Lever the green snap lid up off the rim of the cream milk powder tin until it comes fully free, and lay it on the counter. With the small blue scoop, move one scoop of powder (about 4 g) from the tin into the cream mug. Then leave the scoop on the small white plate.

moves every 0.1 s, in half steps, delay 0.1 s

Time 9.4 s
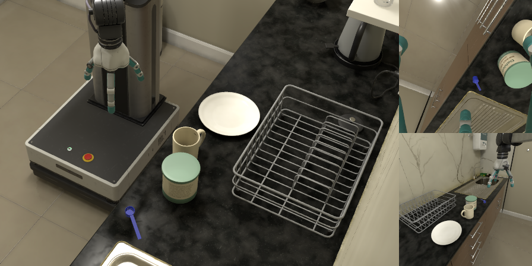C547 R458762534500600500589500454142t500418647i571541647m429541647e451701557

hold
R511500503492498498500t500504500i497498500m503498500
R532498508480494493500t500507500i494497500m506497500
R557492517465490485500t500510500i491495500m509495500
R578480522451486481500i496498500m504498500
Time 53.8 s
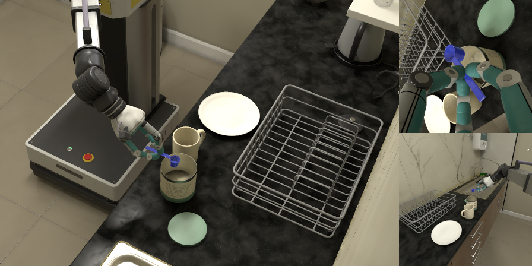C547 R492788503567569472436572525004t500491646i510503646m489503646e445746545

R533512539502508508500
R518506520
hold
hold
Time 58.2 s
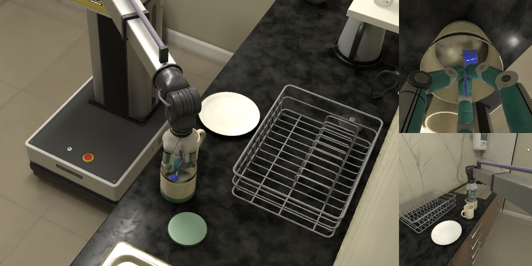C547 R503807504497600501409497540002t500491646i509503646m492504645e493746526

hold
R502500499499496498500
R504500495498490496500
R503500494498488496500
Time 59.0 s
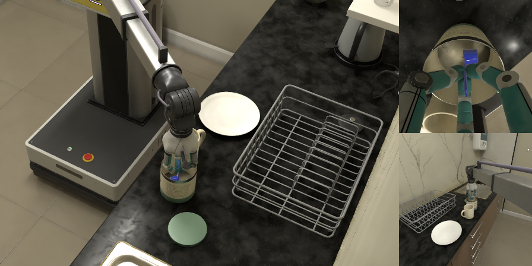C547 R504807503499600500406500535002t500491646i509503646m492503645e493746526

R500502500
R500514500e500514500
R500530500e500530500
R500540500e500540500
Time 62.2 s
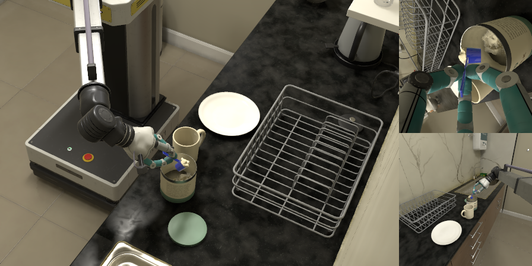C547 R497792502575563519436564543001t500491646i508504646m493503645e448753515

R484458529506506477500m504498498
R498480560503512489500t500505498
R511496583502518499500
R516506596500520504500t500504498i497496498m501499499
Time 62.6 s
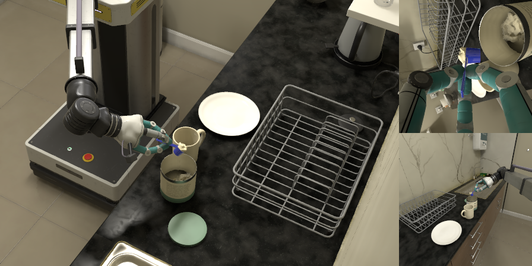C547 R495785512584552515448570549001t500491646i508503646m493503645e439753527

R517506595498520505500t500504498
R515506587499518503500
R513504579499516503500m502498499
R509504563499514503500
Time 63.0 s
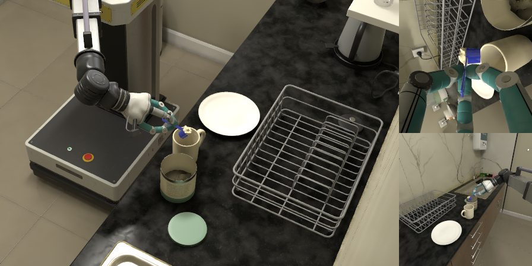C547 R498786527584554506452569555001t500491646i508504646m493503645e441753546

R507502546499510503500
R503500523
hold
R500500500
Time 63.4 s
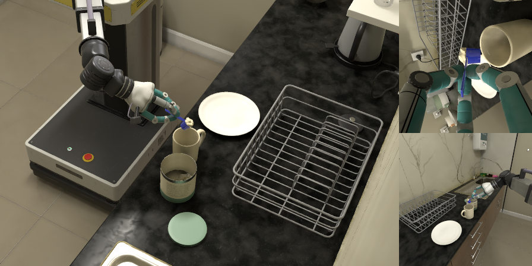C547 R499787535583555500455569557001t500491646i508504646m493503645e442753559

hold
hold
hold
hold
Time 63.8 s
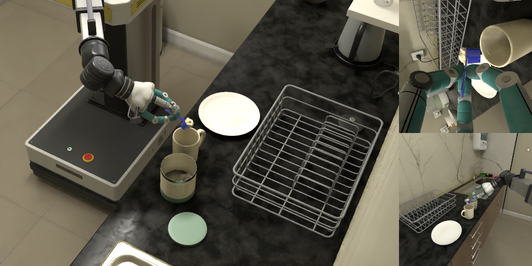C547 R499787535584555500455569557001t500491646i508504646m493503645e442753559

R500500500
hold
R504508503498500505500
R510524506496498514500
R512534509485488519500
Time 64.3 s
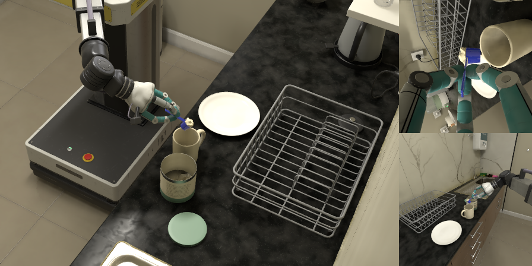C547 R499788535582557500453568556001t500491646i508504646m493503645e444753560

R512534509466474521500
R507530508450458518500
R504522507441448516500
R500516504439444513500
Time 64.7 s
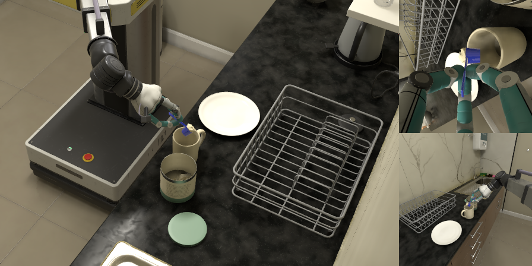C547 R501794537575566500438571534001t500491646i508504646m493503645e448753561

R498510505439442508500
R496506505439440506500t500505498i496496498m503497498
R495506503440438503500i495495497m504496497
R496504502440438503500
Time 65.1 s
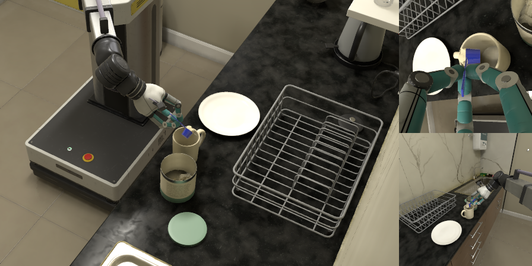C547 R501797538570571500432567469001t500491646i508504646m493503645e450753562

R496504502440438503500m504497498
R496504500440438503500i496495497
R495502498440438503500
R495502496440438503500
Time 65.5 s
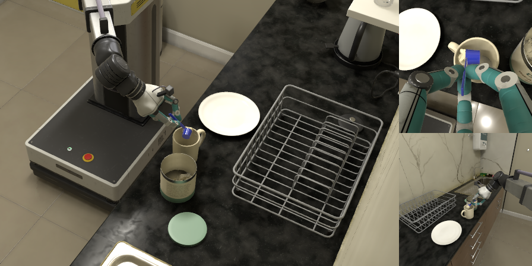C547 R500798538569572500456543421001t500491646i507503646m493502645e450753562

R495504496441436505500
R497504495441436505500
R497502495443436504500
R497500495442436502500
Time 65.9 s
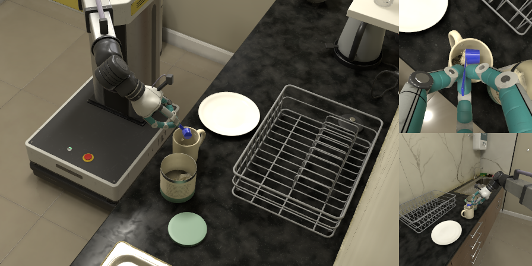C547 R499799537568573500490510401001t500491646i508503646m493502645e450753561

R497500495442436502500
R499502494441436500500
R499502494443436499500
R499494494454450495500
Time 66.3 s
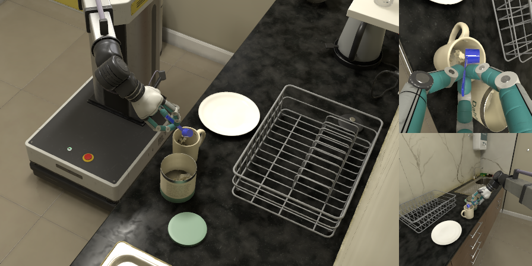C547 R499799536567574500537466414001t500491646i508503646m493502645e450753560

R495478496472472486500
R493470499490488481500t500504498i497496498m502498499
R491472500497496481500i498497498m501499499
R497480499500500487500
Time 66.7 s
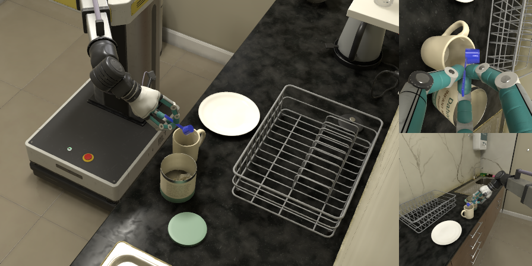C547 R498795536574567500548448429001t500491646i508503646m493502646e446753559

hold
Ri497496497m503500498
hold
hold
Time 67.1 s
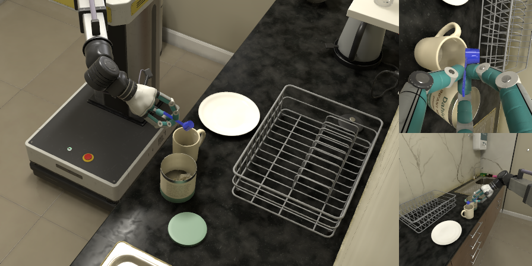C547 R498793535577564500545446429001t500491646i508504646m493503645e445753560

R498498501509506500500
R498496501519516497500
R498492501529524495500
R499492503538530495500
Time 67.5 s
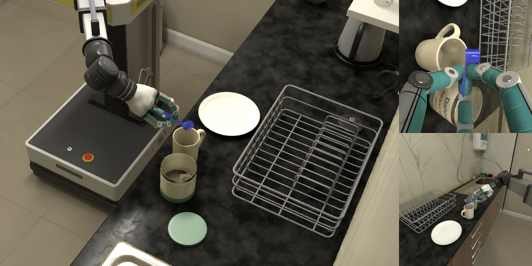C547 R498792535577564500542450424001t500491646i508504646m493504645e444753560

R500492504543534495500
R500492504543534495500
R500490504543534495500i497496498m502499499
R499490503543532495500
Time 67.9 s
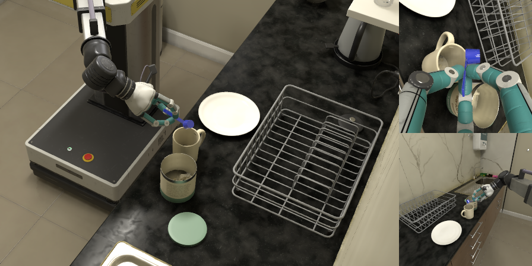C547 R498791536580561500519476405001t500491646i508504646m493504645e443753561

R500490504543532495500
R501492506537528496500
R511500517500506500500
R523508526458482507500
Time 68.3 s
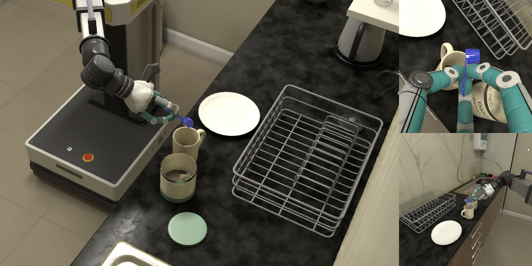C547 R498789537581558500498502400001t500491646i508504646m493504645e443753563

R531514533431468512500m501499500
R531514533426464515500
R531514533428462518500t500504498i495495498m504498499
R531512533429462520500t500505497i495495497m505498497
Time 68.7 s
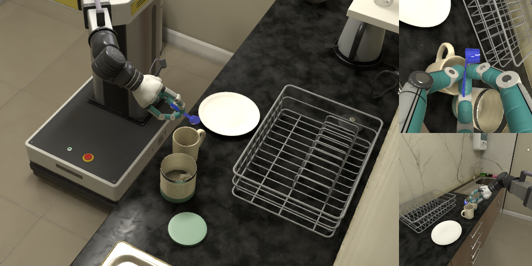C547 R504792543578562490521460411001t500491646i508504646m493504645e450753575

R531510533430462522500i495494496
R531508533430460522500i495494496
R531506533434460524500m503498498
R531506533435460526500t500505498
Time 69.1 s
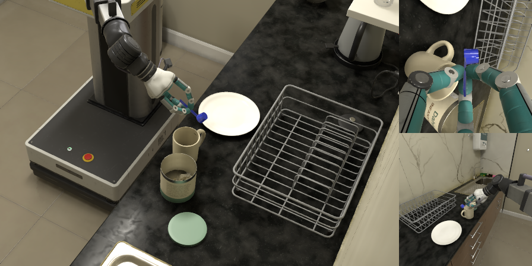C547 R510794549572566479549430448000t500491646i508503646m494503645e457753587

R531504533434460529500
R531502533435458531500
R531502533437458532500
R531500533438458533500
